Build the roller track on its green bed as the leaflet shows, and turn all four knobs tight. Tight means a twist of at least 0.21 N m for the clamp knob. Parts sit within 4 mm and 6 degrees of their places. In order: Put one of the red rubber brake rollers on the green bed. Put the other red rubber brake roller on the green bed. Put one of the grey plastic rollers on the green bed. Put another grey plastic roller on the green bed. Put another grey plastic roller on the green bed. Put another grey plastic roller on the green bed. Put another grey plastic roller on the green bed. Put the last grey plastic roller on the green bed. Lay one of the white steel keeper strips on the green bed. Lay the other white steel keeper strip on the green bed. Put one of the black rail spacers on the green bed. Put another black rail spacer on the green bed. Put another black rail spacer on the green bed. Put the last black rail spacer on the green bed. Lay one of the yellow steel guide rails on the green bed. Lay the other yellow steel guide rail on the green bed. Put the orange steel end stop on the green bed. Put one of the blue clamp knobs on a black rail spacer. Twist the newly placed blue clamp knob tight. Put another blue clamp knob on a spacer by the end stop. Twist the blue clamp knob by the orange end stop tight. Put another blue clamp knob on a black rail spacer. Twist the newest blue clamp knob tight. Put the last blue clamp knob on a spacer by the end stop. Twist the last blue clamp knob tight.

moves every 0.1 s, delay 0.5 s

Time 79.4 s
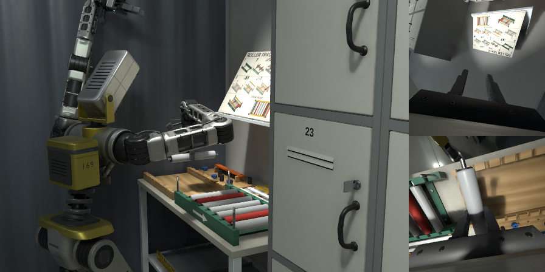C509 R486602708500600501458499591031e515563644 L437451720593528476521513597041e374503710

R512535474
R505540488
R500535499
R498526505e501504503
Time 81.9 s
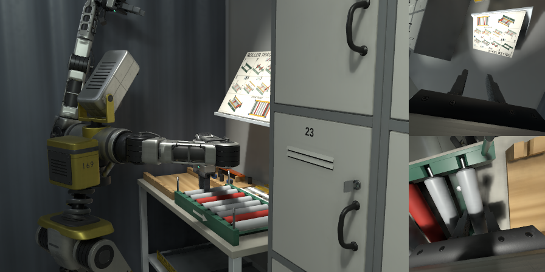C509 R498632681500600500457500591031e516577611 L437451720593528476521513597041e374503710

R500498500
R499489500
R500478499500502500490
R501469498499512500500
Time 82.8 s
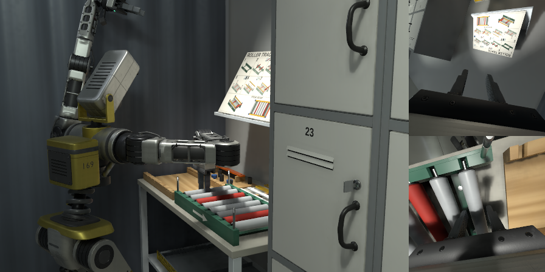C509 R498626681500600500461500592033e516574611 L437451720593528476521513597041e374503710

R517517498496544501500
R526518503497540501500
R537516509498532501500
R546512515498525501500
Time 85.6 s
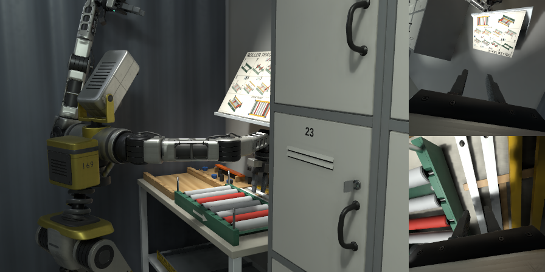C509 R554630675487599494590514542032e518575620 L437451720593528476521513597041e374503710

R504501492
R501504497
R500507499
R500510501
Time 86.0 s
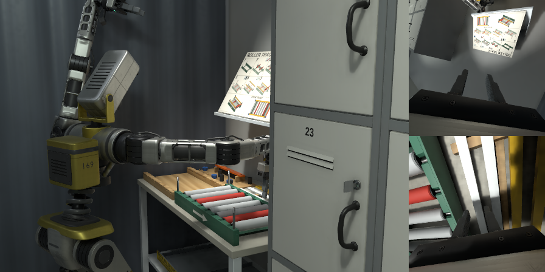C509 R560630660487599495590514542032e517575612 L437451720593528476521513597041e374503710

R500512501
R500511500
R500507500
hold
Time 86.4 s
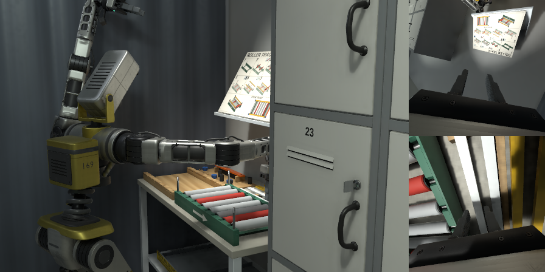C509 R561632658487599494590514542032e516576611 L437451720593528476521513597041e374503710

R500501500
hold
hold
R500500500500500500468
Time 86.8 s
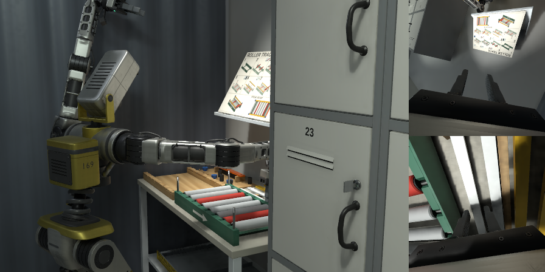C509 R561636658487599494590514542032e516577612 L437451720593528476521513597041e374503710

hold
hold
hold
R500499500
R499492500501500499500
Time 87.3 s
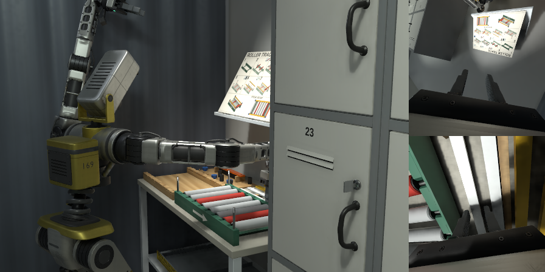C509 R561636658487599494590514542032e516577612 L437451720593528476521513597041e374503710

R498486500502500497500
R496485499506500494500
R494488499509500492500
R492490499511500490500
R491490500512500489500
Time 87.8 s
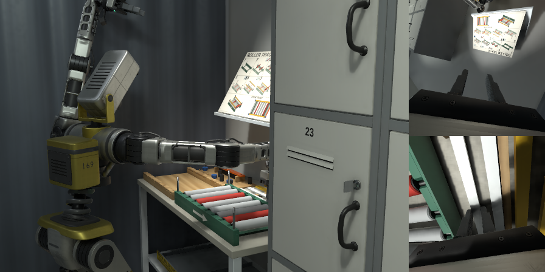C509 R561635658488599495590513542020e516577611 L437451720593528476521513597041e374503710

R490485502512500489500
R490480505511500490500
R488472507509500492500
R485465507505500495500
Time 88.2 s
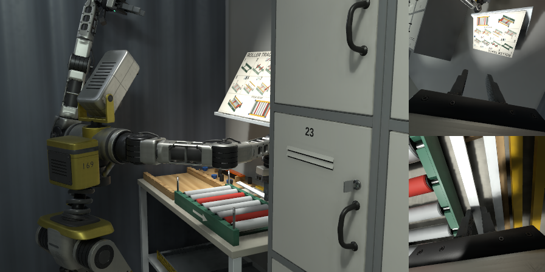C509 R559630658498600504590500543020e514576603 L437451720593528476522513597041e374503710

R476463503499499500500
R466467499495498505500
R456476494491497507500
R450485489489495508500
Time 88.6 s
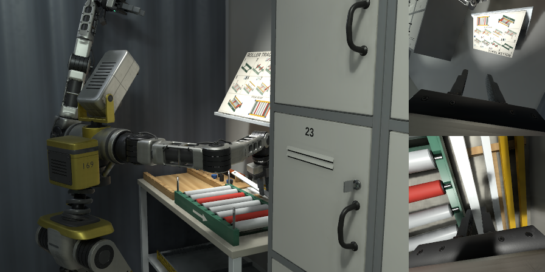C509 R554621660515596523588476541020e506575587 L437451720593528476522513597041e374503710

R448492486489494509500
R448497485489494509500
R449500485490494509500
R452501486491494508500
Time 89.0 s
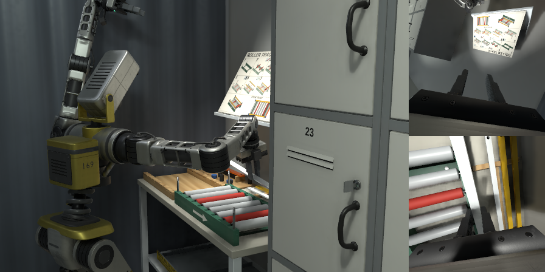C509 R540607660511598517588482544020e506573587 L437451720593528476521513597041e374503710

R462501488492494507500
R474501491494496505500
R486501496497498503500
hold
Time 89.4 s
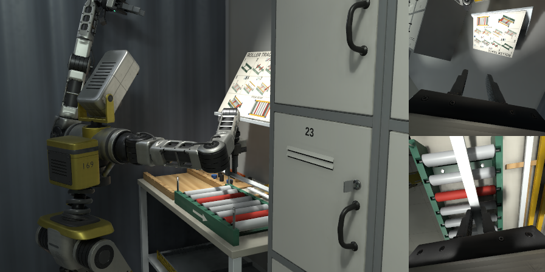C509 R520605655500600504585498552020e505573586 L437451720593528476521513597041e374503710

hold
hold
B500500495
B500500481
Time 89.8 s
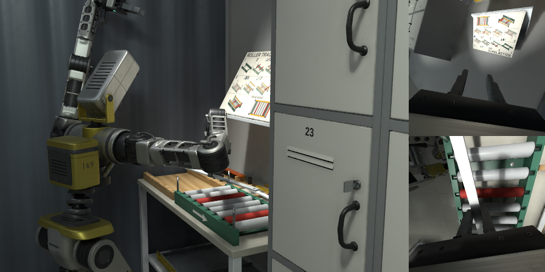C509 R505606650492599494581510557020e505573585 L437451720593528476521513597041e374503710

R500500499 B500500463
L501500499 B500500451
B500500449
R500499499 B500500458
R500499500 B500500476
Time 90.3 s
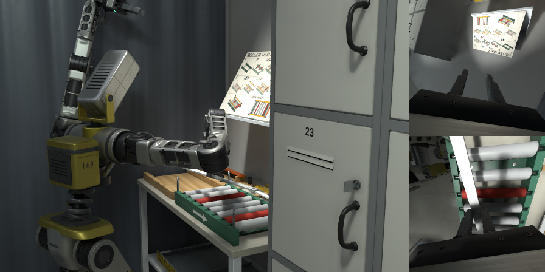C509 R505606649492599494582511557020e503573583 L438451719592528475523513597041e375503710

hold
R500499502
L499500501
hold
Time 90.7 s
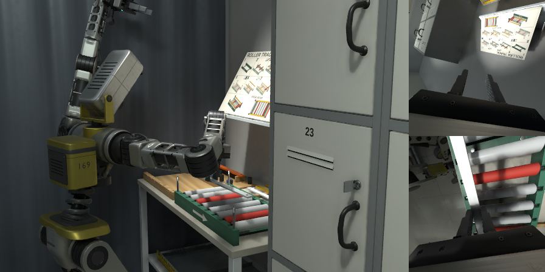C509 R504606633491599495589510544020e492573567 L447451712588528462536513592041e383503712

hold
hold
R500501500
R500502500
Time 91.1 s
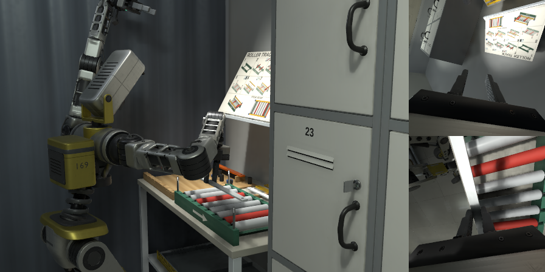C509 R503606630491599495590511542020e491573566 L448451711587528460538513591041e384503712

R500502500
R500502500
hold
R500501500
R500501500
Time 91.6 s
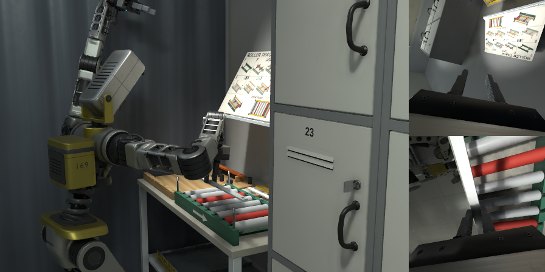C509 R503606630491599495590510542020e491573566 L448451711587528460538513591041e384503712

hold
hold
R492501496
R485502493
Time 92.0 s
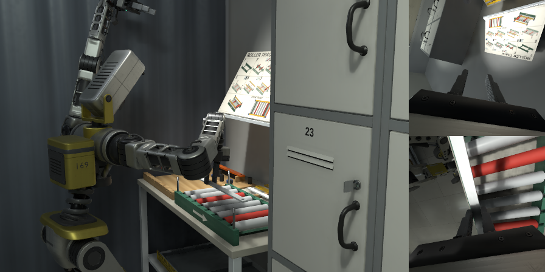C509 R503607630491599495590510542020e491573566 L448451711587528460538513591041e384503712

R484502493
R486502494
R492503497
R498503499
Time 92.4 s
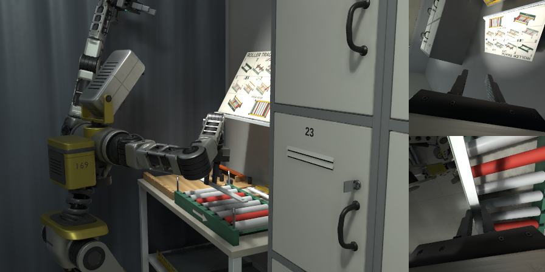C509 R503607630491599495590511542020e490573565 L448451711587528460538513591041e384503712

R500503500
R500503500
R500504500
R500505500
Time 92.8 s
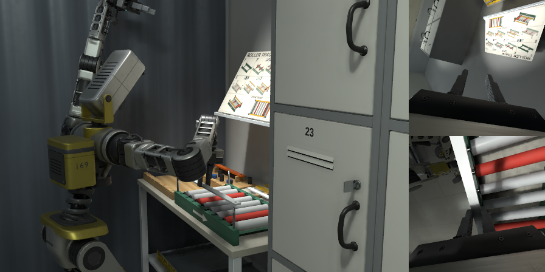C509 R496609627491599495590510542020e486574562 L448451711587528460538513591041e384503712

R500506500
R500506500
R500505498
R499503497
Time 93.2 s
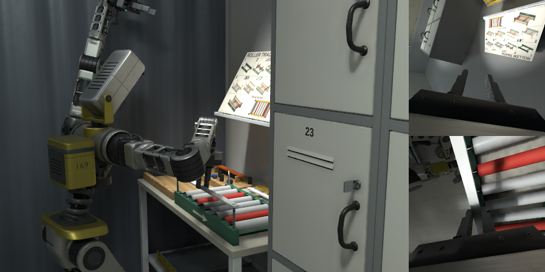C509 R496610627491599495590510542020e486574562 L448451711587528460538513591041e384503712

R499502498
hold
R499501498
hold
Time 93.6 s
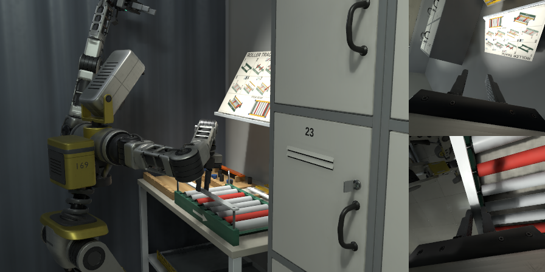C509 R496613627491599495590511542020e485574561 L448451711587528460538513591041e384503712

hold
R500500500
R500500501
R500501501
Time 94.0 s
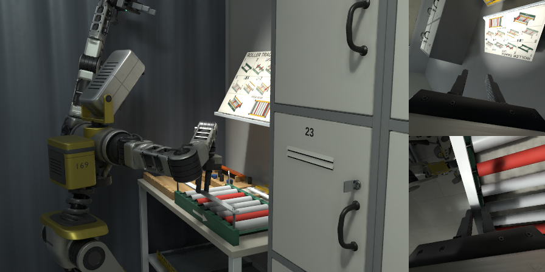C509 R496614627491600496590510542020e484574560 L448451711587528460538513591041e384503712

R500501500
R500501500
R501501501
R501501502
R500502501
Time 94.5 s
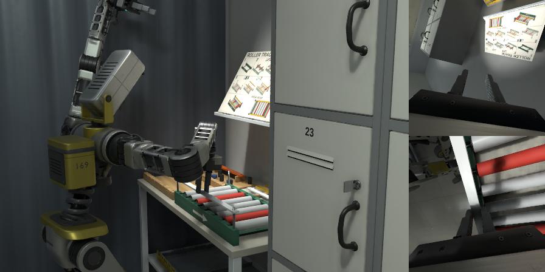C509 R496614627491599495590511542020e485574561 L448451711587528460538513591041e384503712

R500503499
R499503498
R499503498
R500502499
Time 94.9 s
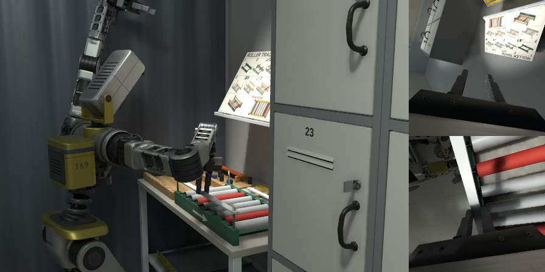C509 R496615628491599495590511542020e485574561 L448451711587528460538513591041e384503712

R500502500
R501502501
R501501502
R500501502
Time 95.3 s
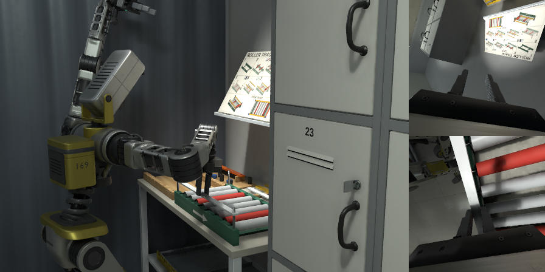C509 R496616627491599495590510542020e485574561 L448451711587528460538513591041e384503712

R499501500
R500501499
R500501499
hold
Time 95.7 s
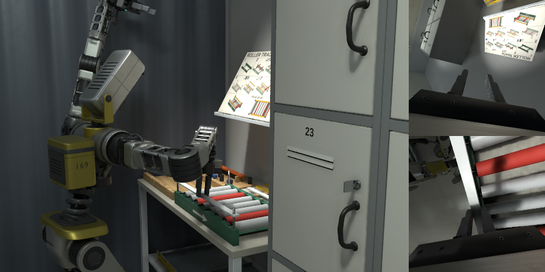C509 R496617627491599495590511542020e485574561 L448451711587528460538513591041e384503712

hold
hold
R500509500
R500517500
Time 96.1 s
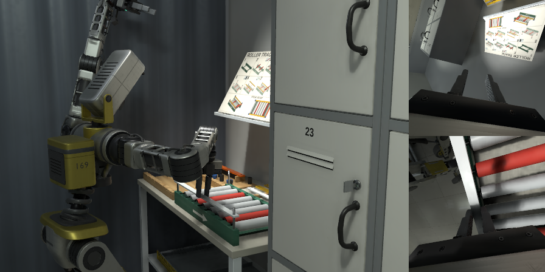C509 R496618627491599495590511542020e484574560 L448451711587528460538513591041e384503712

R500518499
R500515499
R500511500
R500507500
R500503500
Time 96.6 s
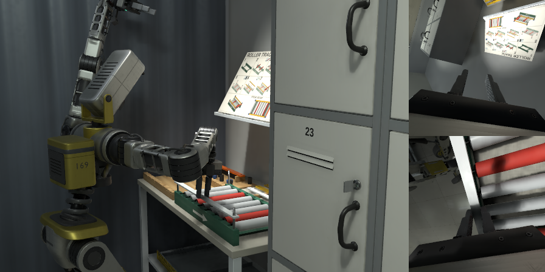C509 R496620627491599495590510542020e484574560 L448451711587528460538513591041e384503712

hold
hold
R500501500500500500510
hold
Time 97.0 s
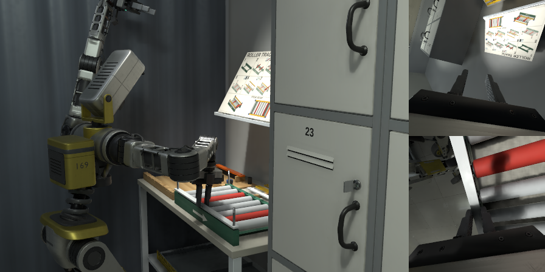C509 R496627627491599495590510542020e484574560 L448451711587528460538513591041e384503712

hold
hold
R500498500
R500488501
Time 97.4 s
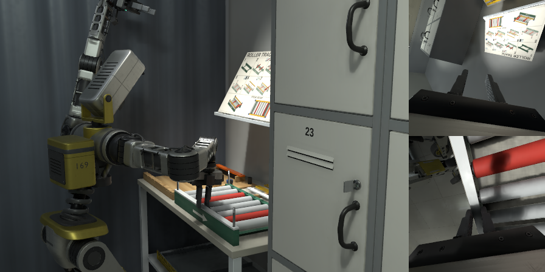C509 R496627627491599495590510542022e483574560 L448451711587528460538513591041e384503712

R503478503500500500503
R515475510501503497500
R528477518502507495500
R539487525503508493500
R545498528503508492500
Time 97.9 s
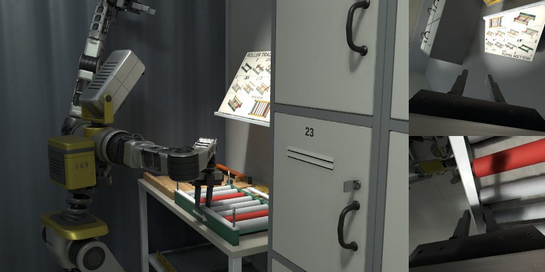C509 R496626627491599495590510542030e484574560 L448451711587528460538513591041e384503712

R547505529502507493500
R544508528502505495500e521501527
R535508523502504496500e516499522 Le500500500
R525506515501503496500
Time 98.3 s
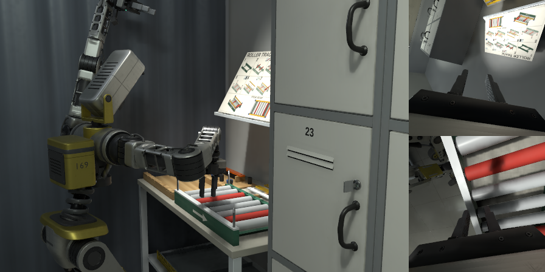C509 R505616633496600498593505536033e491574566 L448451711587528460538513591041e384503712

R513503508
hold
hold
hold
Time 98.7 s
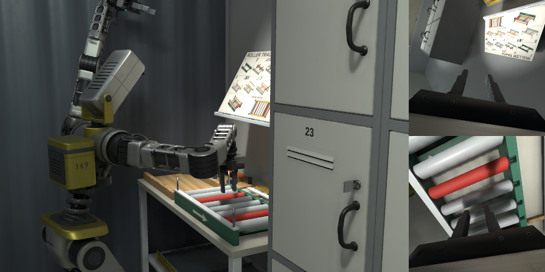C509 R524618645504600501596496527033e500575577 L448451711587528460538513591041e384503712

B500500501
B500500511
B500500528
R500500501 L499500501 B500500544
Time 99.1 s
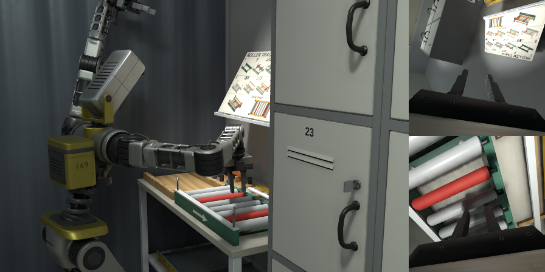C509 R529619648507600501596493525033e502575580 L448451711587528460538513591041e384503712

B500500551
R500500501 B500500547
B500500534
B500500515
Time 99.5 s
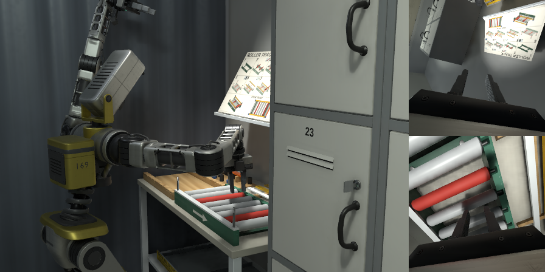C509 R529619651507600502596493528033e504575584 L447451712588528462536513592041e382503712

R501500498 L501500499
hold
hold
hold
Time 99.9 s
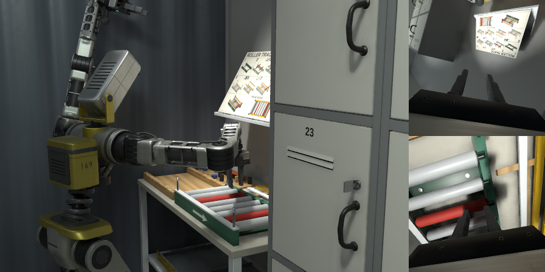C509 R528619671507600503591493541033e513575600 L438451719592528474523513597041e374503710

R509499505501500497500
R520498511502500494500
R529500518503500493500
R535505522504500491500
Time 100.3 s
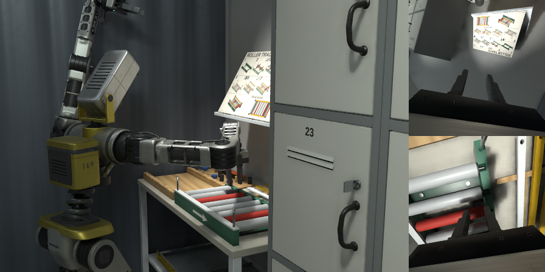C509 R528619672507600503590493542033e513575600 L437451720593528476522513597041e374503710

R535513525504500492500
R532520525502500495500
R525524524500500499500
R519522522499500502500
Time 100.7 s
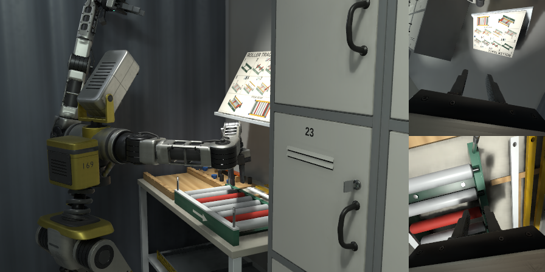C509 R532619674511599504590488542033e514575602 L437451720593528476522513597041e374503710

R515513520498500506500
R512502519497500509500
R509496516497500508500
R506494512497500506500
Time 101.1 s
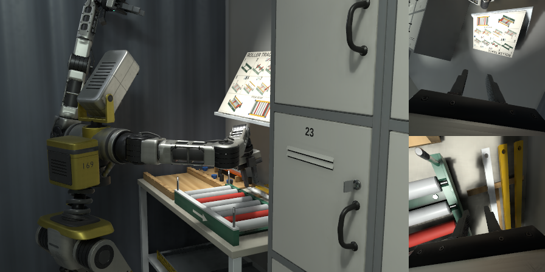C509 R547624684521597508588478541033e516577610 L437451720593528476521513597041e374503710

R503498506
R501502502
R501504500
R501503500
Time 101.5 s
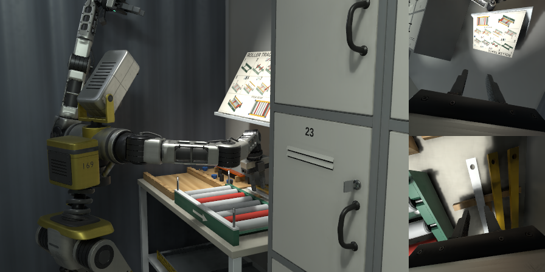C509 R555630694511599505590489542033e518579628 L437451720593528476521513597041e374503710

hold
hold
hold
R502500495
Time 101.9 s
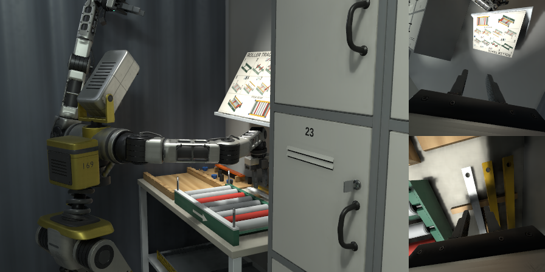C509 R556629696507600503590493542033e518579632 L437451720593528476521513597041e374503710

R505500489
R509501480
R513501472
R517501464
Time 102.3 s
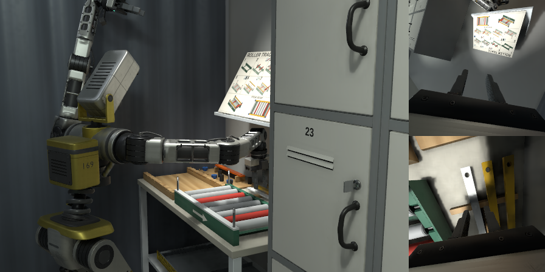C509 R556630696507600503590493542033e518579632 L437451720593528476522513597041e374503710

R519501460500500501500
R520501459
R519501461
R515501468
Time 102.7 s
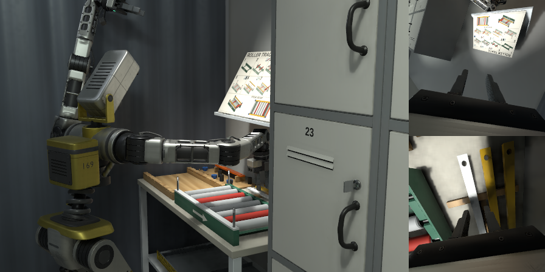C509 R560630688507600503590493542033e518579625 L437451720593528476522513597041e374503710

R511501477
R507501486
R504501492
R501506497
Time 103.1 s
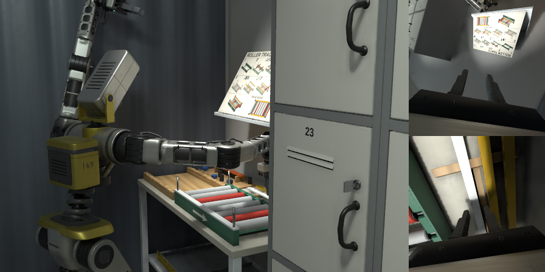C509 R568631671506600503590493542033e517579615 L437451720593528476522513597041e374503710

R500512500
R500513501
R500511500
R500507500
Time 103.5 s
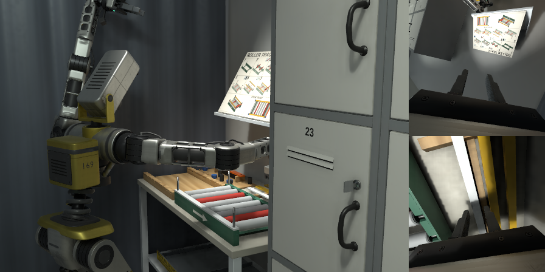C509 R571631663506600503590493542033e516579611 L437451720593528476522513597041e374503710

hold
hold
hold
R500499500500500500467
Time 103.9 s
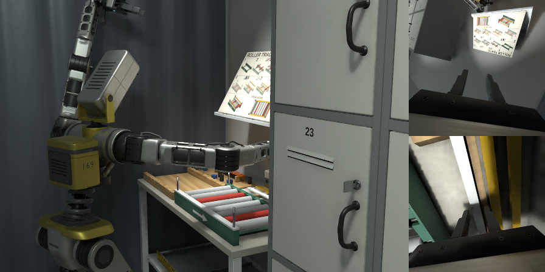C509 R571635663506600503590493542033e516580611 L437451720593528476522513597041e374503710

hold
R500500500
hold
R498496500501500499500
R495489499501500497500
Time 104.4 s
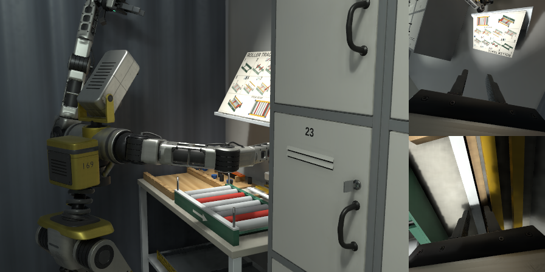C509 R571637663506600503590493542033e516580611 L437451720593528476522513597041e374503710

R489482499502500494500
R481479498504500490500
R472477498505499488500
R466474500505500488500
